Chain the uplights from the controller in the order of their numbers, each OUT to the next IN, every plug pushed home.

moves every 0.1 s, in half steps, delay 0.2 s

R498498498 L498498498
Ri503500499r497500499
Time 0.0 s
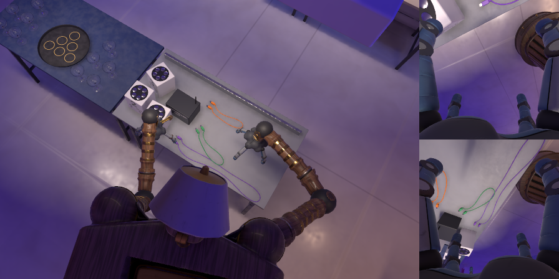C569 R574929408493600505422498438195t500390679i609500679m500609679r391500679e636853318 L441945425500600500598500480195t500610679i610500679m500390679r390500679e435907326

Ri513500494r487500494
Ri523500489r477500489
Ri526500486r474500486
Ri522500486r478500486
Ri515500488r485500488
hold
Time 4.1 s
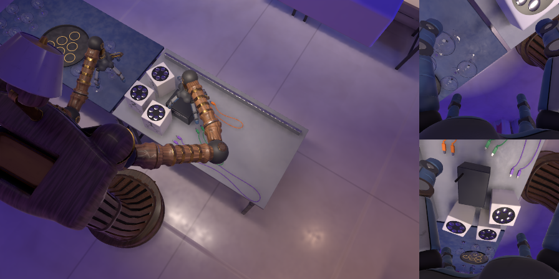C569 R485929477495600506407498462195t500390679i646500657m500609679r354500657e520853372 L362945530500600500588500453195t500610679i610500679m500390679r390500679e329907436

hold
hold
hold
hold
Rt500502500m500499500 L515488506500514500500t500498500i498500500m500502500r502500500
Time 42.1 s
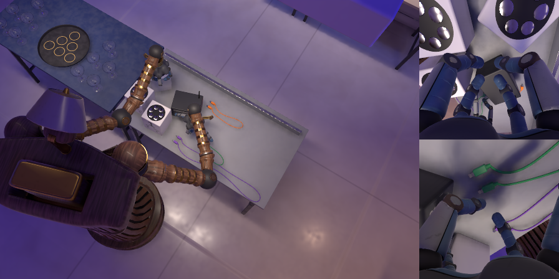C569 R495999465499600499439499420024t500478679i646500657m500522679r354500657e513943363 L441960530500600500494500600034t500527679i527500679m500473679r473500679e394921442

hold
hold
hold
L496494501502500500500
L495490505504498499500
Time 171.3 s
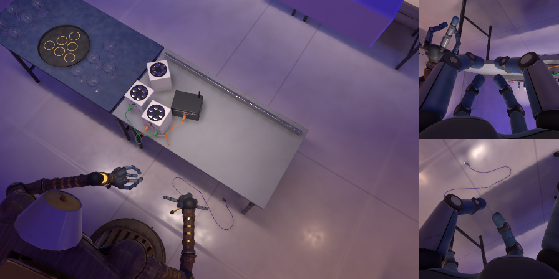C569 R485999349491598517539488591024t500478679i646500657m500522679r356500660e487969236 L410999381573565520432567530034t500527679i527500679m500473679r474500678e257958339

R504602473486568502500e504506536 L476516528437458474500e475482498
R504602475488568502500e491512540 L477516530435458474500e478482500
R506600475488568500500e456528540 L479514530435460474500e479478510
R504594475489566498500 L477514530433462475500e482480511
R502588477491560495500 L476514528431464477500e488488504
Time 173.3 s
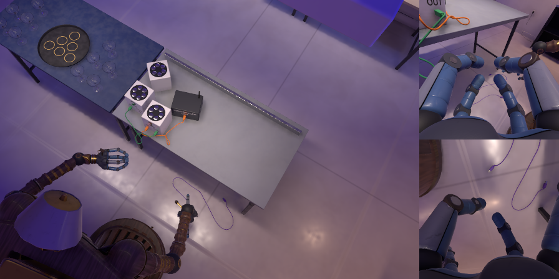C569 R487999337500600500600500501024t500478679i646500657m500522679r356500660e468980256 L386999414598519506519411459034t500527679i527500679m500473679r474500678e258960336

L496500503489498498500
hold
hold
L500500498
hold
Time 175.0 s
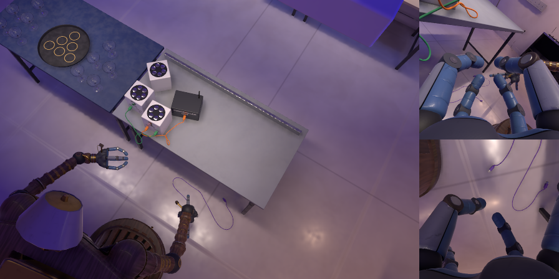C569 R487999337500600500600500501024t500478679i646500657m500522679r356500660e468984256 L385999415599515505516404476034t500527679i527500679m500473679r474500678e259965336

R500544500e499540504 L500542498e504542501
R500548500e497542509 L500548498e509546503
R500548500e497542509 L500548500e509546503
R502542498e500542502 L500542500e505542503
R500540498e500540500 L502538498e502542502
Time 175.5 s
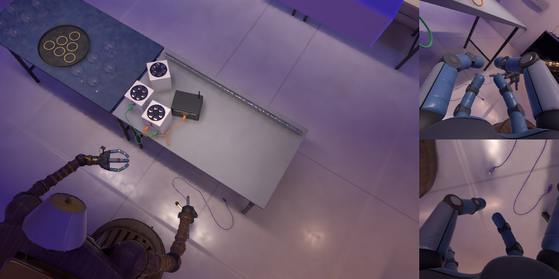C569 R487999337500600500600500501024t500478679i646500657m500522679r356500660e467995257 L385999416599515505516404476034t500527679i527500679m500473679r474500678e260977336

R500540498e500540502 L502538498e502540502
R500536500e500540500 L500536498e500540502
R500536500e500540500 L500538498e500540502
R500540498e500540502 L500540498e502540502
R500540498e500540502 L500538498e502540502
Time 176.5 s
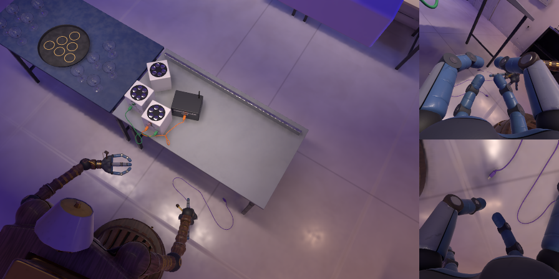C569 R487999337500600500600500501024t500478679i646500657m500522679r356500660e467999257 L385999415599515505516404476034t500527679i527500679m500473679r474500678e260999336

R502540500e500540502 L500540500e503542504
R500538498e500540500 L502538498e501540504
R498536500e500540498 L502536498e500540502
R500540500e500540502 L500538498e502542502
R502540498e500540502 L500538498e502542502
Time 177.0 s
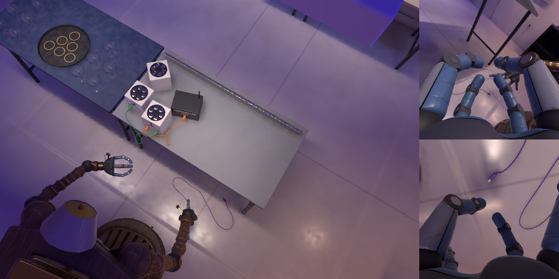C569 R487999337500600500600500502024t500478679i646500657m500522679r356500660e467999257 L385999415599515505516404476034t500527679i527500679m500473679r474500678e260999336

R500540498e500540502 L500540498e502542502
R500538500e500540500 L500538498e502540502
R500540500e500540502 L500538500e503540504
R500540500e500540502 L500540500e503540504
R500540500e500540500 L500540498e502542502
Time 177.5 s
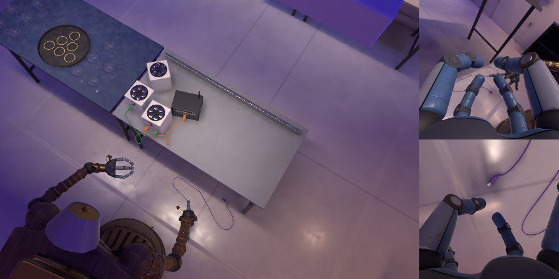C569 R487999337500600500600500501024t500478679i646500657m500522679r356500660e467999257 L385999416599515505516404476034t500527679i527500679m500473679r474500678e260999336

R500538500e500542500 L500538498e500542502
R500540498e500542500 L500540498e502542502
R500540498e500540500 L500540498e502542502
R500540500e500540500 L500538500e502540502
R500540500e500540502 L500538500e502540502
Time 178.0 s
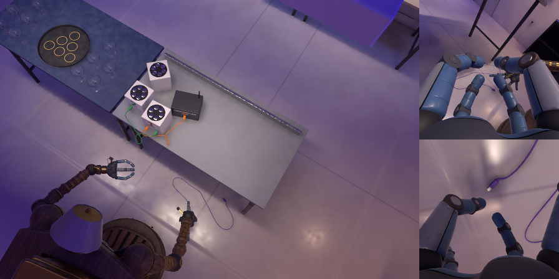C569 R487999337500600500600500501024t500478679i646500657m500522679r356500660e467999257 L385999415599515505516404476034t500527679i527500679m500473679r474500678e260999336

R500538500e500540500 L500538498e502540502
R500536500e500540498 L500538498e500540502
R500536500e500540498 L500536498e498540502
R500532498e501540496 L500530500e496538503
R500526498e503536491 L500524500e496534503
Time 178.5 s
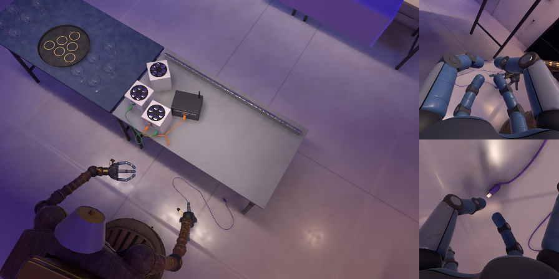C569 R487999337500600500600500502024t500478679i646500657m500522679r356500660e468999257 L385999415599515506516404476034t500527679i527500679m500473679r474500678e260999336

R500520500e501526496 L500518498e498524502
R498512500e500514502 L500512498e500514502
hold
R500502500
hold
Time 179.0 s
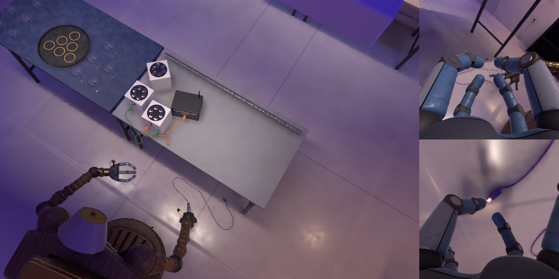C569 R487999337500600500600500501024t500478679i646500657m500522679r356500660e468999256 L385999415599515506516404476034t500527679i527500679m500473679r474500678e259999336

hold
hold
R500516498
R499530496502498500500
R497534496
R500532498
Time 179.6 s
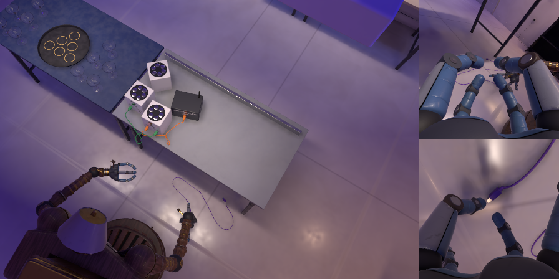C569 R487999336500600500600500502024t500478679i646500657m500522679r356500660e467999258 L385999415599515506516404476034t500527679i527500679m500473679r474500678e259999336

R500528500
R500522500
R500520500
R500518498
R500510500
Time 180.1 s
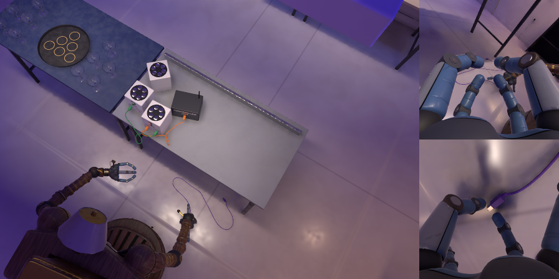C569 R487999336500600500600500502024t500478679i646500657m500522679r356500660e467999265 L385999415599515506516404476034t500527679i527500679m500473679r474500678e259999336

hold
Rt500505500m500495500r498500498
hold
R500502498500500500500t500505500m500494500
R498504498t500506500m501494500r497500497
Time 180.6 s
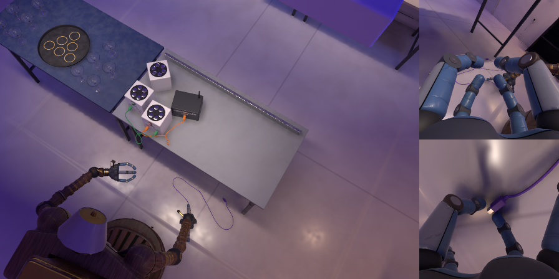C569 R487999336500600500600500502022t500480679i646500657m499521679r357500660e467999266 L385999415599515506516404476034t500527679i527500679m500473679r474500678e259999336

Rt500505500m500494500
Rt500506500m501494500
Rt500506500m501493499
Rt500506500m501492499
Rt500502499m501496498
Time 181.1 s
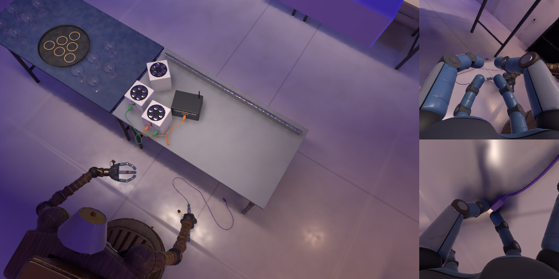C569 R488999336501600500600499502008t500488679i646500657m499516680r358500661e467999266 L385999415599515506516404476034t500527679i527500679m500473679r474500678e259999336

Rt500506496i498500502m501489494r497500498
Rt500511492i494500505m501481488r501500501
Rt500514491i493500506m501475484r506500505
Ri492500506m501476485r508500506
Ri492500506r509500507
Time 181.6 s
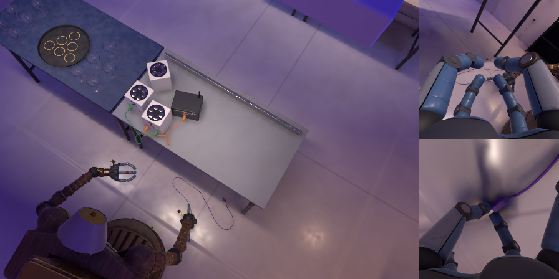C569 R488999336501600500600499502002t500492678i643500661m499514680r357500661e467999266 L385999415599515506516404476034t500527679i527500679m500473679r474500678e259999336

Ri492500506m501477486r507500505
Ri492500505r508500505
Ri492500505
R493494497i492500505r506500504
R493478497i492500505r507500504
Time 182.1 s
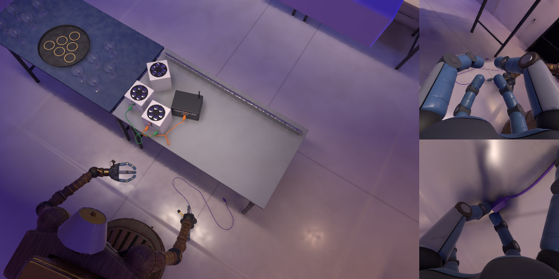C569 R488999336501600500600499502002t500492678i630500669m499514679r371500670e467999266 L385999415599515506516404476034t500527679i527500679m500473679r474500678e259999336

R498460500498498500500i492500505
R499448504496494499500r503500501
R495442509487486496500i497500501r502500501e516494487
R489434516478476491500r503500501e526492512
R482428523472470489500e528490532
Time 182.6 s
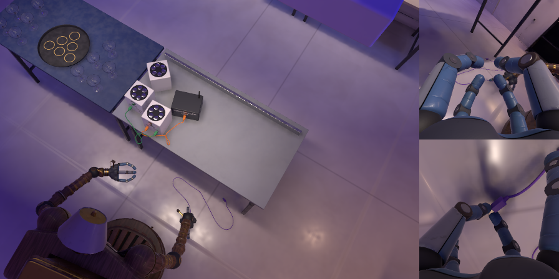C569 R487999337501600498600499506002t500492678i620500676m499514679r378500675e467999259 L385999415599515506516404476034t500527679i527500679m500473679r474500678e259999336

R482426525472466489500i497500501r503500501e528488546
R479428530474464488500r503500501e524488547
R473430535480462489500e523490541
R468432538488458488500e522490533
R466434540494456487500
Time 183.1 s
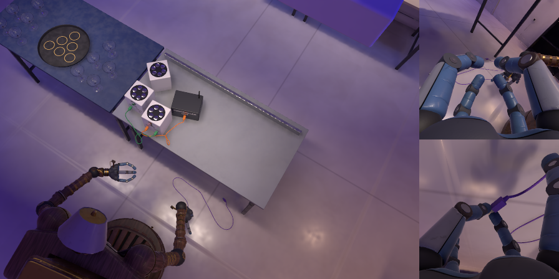C569 R482999343516596478593493537002t500492678i617500677m499514679r383500676e473999268 L385999415599515506516404476034t500527679i527500679m500473679r474500678e259999336

R463438545498456486500
R461440547499454484500
R458442550501454484500
R458442550503454481500
R458444550503452481500
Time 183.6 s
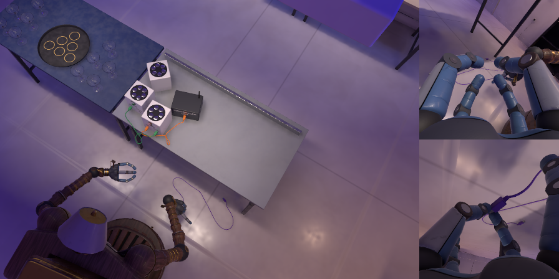C569 R472999355537592486567483572002t500492678i616500677m499514679r384500677e479999274 L385999415599515506516404476034t500527679i527500679m500473679r474500678e259999336

R458446552501452482500e520482545
R456450552502454486500e518480550
R456454552502456488500
R458458552503454491500
R458460554501454496500
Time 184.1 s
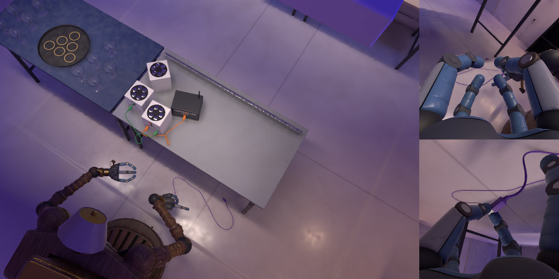C569 R460999370553585509526474593002t500492678i616500677m499514679r384500677e483999286 L385999416599515506516404476034t500527679i527500679m500473679r474500678e259999336

R458462554504454497500
R456468554506454499500
R458472554509452503500
R459472556509452505500e539462530
R459476556511452506500e539460530 L504508501
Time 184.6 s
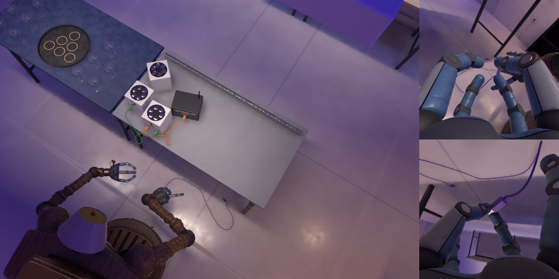C569 R448999385546582534483471594002t500492678i616500677m499514679r384500677e489999296 L385999415599515506516404476034t500527679i527500679m500473679r474500678e259999336

R459478556515450508500e538462524 L510524509
R459480556517450505500e536464520 L515544516
R459480556521452503500e528466522 L520560523
R459480556523454502500 L528570524
R461482555526454500500 L536570520
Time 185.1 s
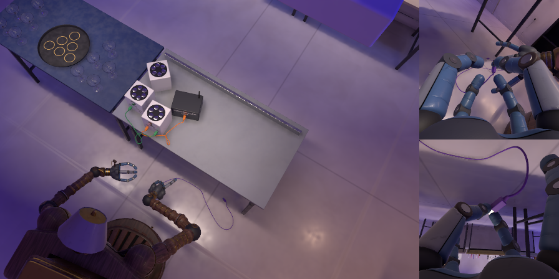C569 R434999402522577560444459572002t500492678i616500677m499514679r384500677e498999304 L387999418599515505516404476034t500527679i527500679m500473679r474500678e268999340

R461482555528456495500 L540562511
R461482555531458493500 L545548501
R462484549530462495500t500512493m501476485r501500500 L543534493e543510515
R470486538526472496500 L537524492498498502500
R484490523518482497500 L523514494
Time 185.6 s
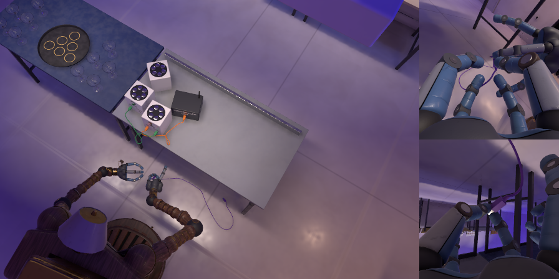C569 R421999418495559581420449532002t500492678i616500677m499514679r384500677e498999308 L397999422599514505515404476034t500527679i527500679m500473679r474500678e285999346

R493496507508492499500 L510504496
hold
hold
hold
hold
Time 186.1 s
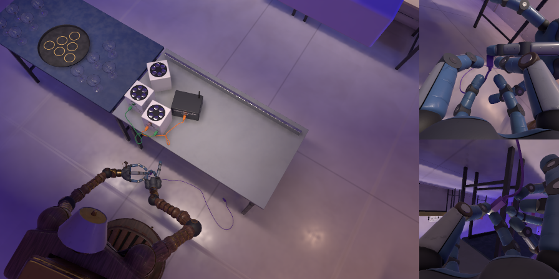C569 R417999422487551585416448518002t500492679i616500677m499513679r385500677e497999308 L402999421599515505516404477034t500527679i527500679m500473679r474500678e288999346

hold
R502498502 L502498500
L502496500
hold
hold
hold
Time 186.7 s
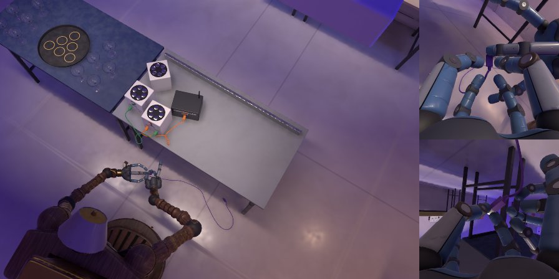C569 R418999422487551585416448518002t500492679i616500677m499513679r385500677e497999308 L402999421599515505516404477034t500527679i527500679m500473679r474500678e288999346

L504506501499504494500
L509512503498508488500e561506524
L510514498497508484500e574506528
L510512496498506488500e564500532
L510508498499506492500e552494534
L510506498497506492500
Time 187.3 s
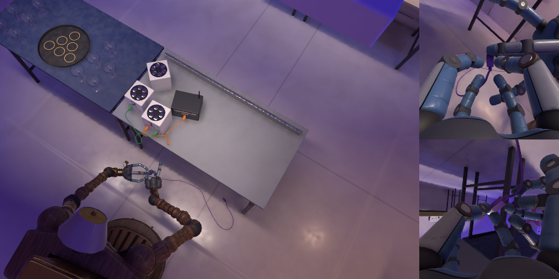C569 R418999422487551585416448518002t500492679i616500677m499513679r385500677e497999308 L403999422600506500506403478034t500527679i527500679m500473679r474500678e301999353

L510508498497506492500
L510506498499504492500
L512504496499506494500
L515502493498508498500
L517498491498510502500
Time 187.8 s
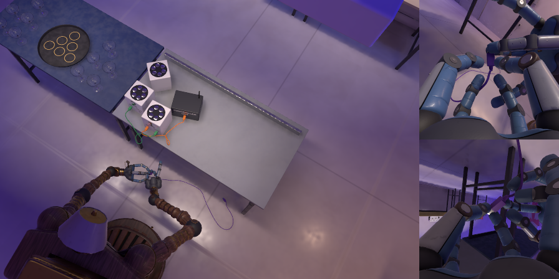C569 R418999422487551585416448518002t500492679i616500677m499513679r385500677e497999308 L406999421600499494498402480034t500527679i527500679m500473679r474500678e318999364

Rt500513492m500477486 L512498490501506506500e498502500
R500498498 L507498493501502508500e439516478
L503496495501500508500e433520473
L505496495504500510500e451516476
L504498497503498508500
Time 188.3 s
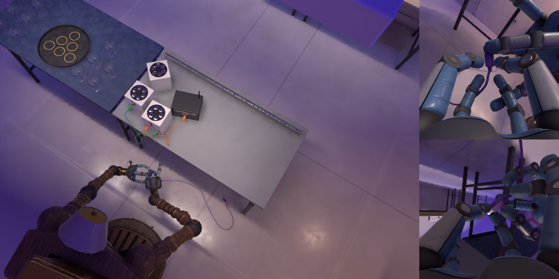C569 R418999422487551585416448518002t500492679i616500677m499513679r385500677e497999308 L409999420599502489500402481034t500527679i527500679m500473679r474500678e316999363

hold
L500498498500500502500
hold
hold
hold
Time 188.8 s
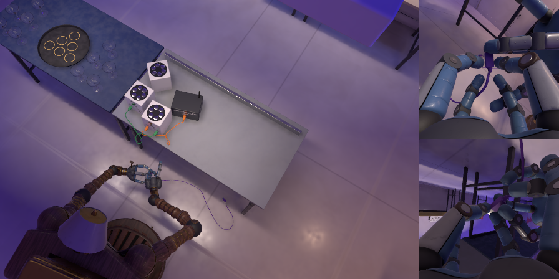C569 R418999422487551585416448518002t500492679i616500677m499513679r385500677e497999308 L410999419599507490505402479034t500527679i527500679m500473679r474500678e312999360

hold
hold
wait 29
L502498498500496502500t500496500i496500500m500504500r504500500
L502498498501492504500t500497499i496500499m500505498r504500499
L502498498501490504500t500494497i491500496m500510495r509500496
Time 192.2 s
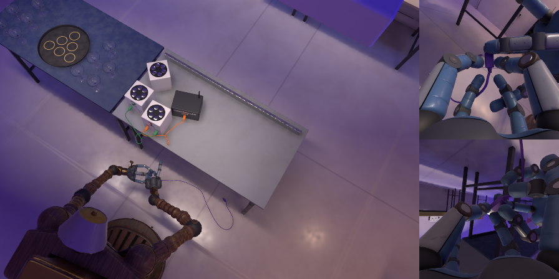C569 R418999422487551585416448518002t500492679i616500677m499513679r385500677e497999308 L410999419599507490505402479034t500527679i527500679m500473679r474500678e310999358

L504498499499488504500t500491495i487500493m500514493r512500494
L502498500498490502500t500495498i493500497m500506498r505500498
Lt500497500i496500499m500500501r500500501
Lt500497499i495501498m500499501r498500501
Lt500495498i492501496m500502499r501500499
